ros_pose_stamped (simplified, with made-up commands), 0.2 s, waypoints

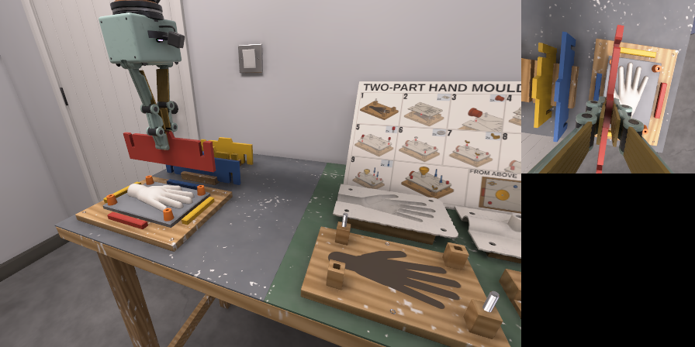R 753 205 158, 2 -1 -100, -78 62 -2, 9. Camera 164 131 308, 88 -24 -41, -27 -96 -2
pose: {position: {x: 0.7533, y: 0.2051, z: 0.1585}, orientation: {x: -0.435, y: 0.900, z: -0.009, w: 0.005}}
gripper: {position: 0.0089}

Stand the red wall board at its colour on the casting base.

pose: {position: {x: 0.7042, y: 0.2440, z: 0.1458}, orientation: {x: -0.436, y: 0.900, z: -0.001, w: 0.000}}
gripper: {position: 0.0000}
